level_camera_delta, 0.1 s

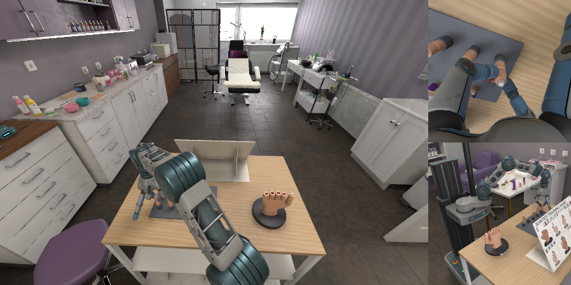R -270 660 461, 0 100 0, -87 0 49, 12, tips 0 -15 155, 117 0 144, 0 16 156, -118 0 144. Base. Camera 753, 0 59 81, 100 0 0

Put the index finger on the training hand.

R501474499500500500488t500525483i493500505m500462471r507500505 B500500500
